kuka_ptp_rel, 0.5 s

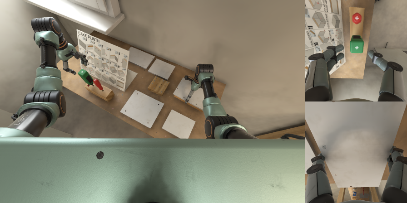R joints 23 3 63 3 -86 30, 540 -262 70, 0 0 -100, 85 -52 0, 126, tips 0 -82 141, 12 81 142, -12 81 142. L joints 40 23 67 19 -108 -39, 588 420 264, 0 -1 -100, -87 49 0, 60, tips 0 39 145, 12 -37 146, -12 -38 147. Torso joints 851. Base. Camera 116 1 830, 42 0 -91, 1 -100 0

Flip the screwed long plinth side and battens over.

R: PTP_REL {A1 -0.09, A2 0.12, A3 0.68, A4 0.11, A5 -0.59, A6 -0.02}
R: SET_thumb({thumb_x 0.0, thumb_y 5.4, thumb_z 0.2})
R: SET_index({index_x 0.0, index_y -4.0, index_z 0.0})
R: SET_middle({middle_x 0.0, middle_y -3.2, middle_z 0.8})
L: GRIP(60.2)
